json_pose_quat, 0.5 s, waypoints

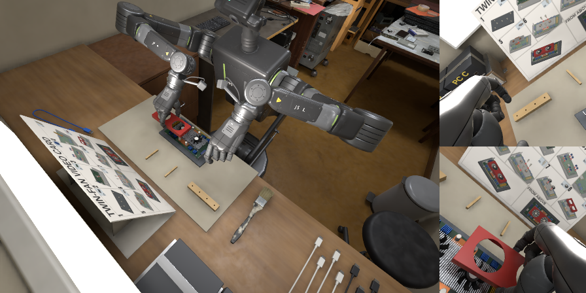R 447 -67 890, 1 0 -100, 100 8 1, 38, tips 15 8 125, 13 77 125, 7 44 64, -10 41 57, -22 41 52. L 476 207 979, 0 0 -100, -100 0 0, 42, tips 15 -8 118, 15 -86 119, 7 -43 74, -10 -40 66, -21 -39 60. Base. Camera 786 416 1531, -48 -33 -81, -66 75 9
{"right": {"position": [0.447, -0.067, 0.890], "rotation": [0.002, 0.680, 0.733, 0.002], "gripper": 0.038, "thumb": [0.015, 0.008, 0.125], "index": [0.013, 0.077, 0.125], "middle": [0.007, 0.044, 0.064], "ring": [-0.010, 0.041, 0.057], "little": [-0.022, 0.041, 0.052]}, "left": {"position": [0.476, 0.207, 0.979], "rotation": [0.001, 0.707, -0.708, 0.000], "gripper": 0.042, "thumb": [0.015, -0.008, 0.118], "index": [0.015, -0.086, 0.119], "middle": [0.007, -0.043, 0.074], "ring": [-0.010, -0.040, 0.066], "little": [-0.021, -0.039, 0.060]}, "base": [0.000, 0.000, 0.000]}

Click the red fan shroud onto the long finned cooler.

{"right": {"position": [0.420, 0.010, 0.877], "rotation": [0.000, 0.702, 0.712, 0.000], "gripper": 0.023, "thumb": [0.017, 0.043, 0.118], "index": [0.019, 0.042, 0.114], "middle": [0.007, 0.045, 0.062], "ring": [-0.010, 0.043, 0.056], "little": [-0.021, 0.041, 0.051]}, "left": {"rotation": [0.000, 0.705, -0.709, -0.001], "thumb": [0.015, -0.007, 0.118], "index": [0.015, -0.087, 0.119]}}
